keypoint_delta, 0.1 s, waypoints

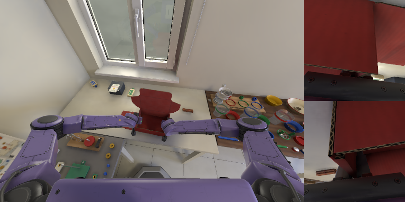R 121 691 339, 11 84 53, -98 0 21, 14. L -102 703 386, 12 84 53, -98 0 22, 7. Base. Head 0 52. Camera 726, 0 78 62, 100 0 0

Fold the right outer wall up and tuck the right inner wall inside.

R500512500496500501505500499 L500503500509500498496499501 B500500500 E504498
